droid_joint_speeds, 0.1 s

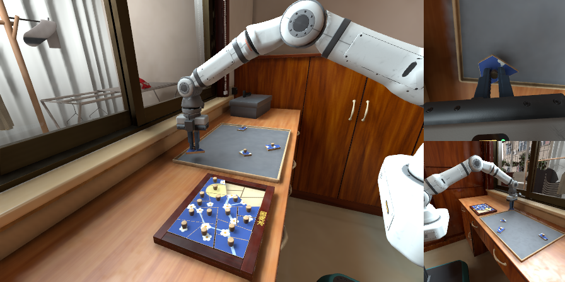R joints -7 57 63 0 60 76, 751 81 63, 0 0 -100, -94 -35 0, 11. Torso joints 485. Camera 289 633 369, 53 -76 -37, -83 -56 -3

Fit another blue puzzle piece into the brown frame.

[-0.15, -0.44, 0.81, -0.01, -0.38, -1.52, 1.00, 0.000]
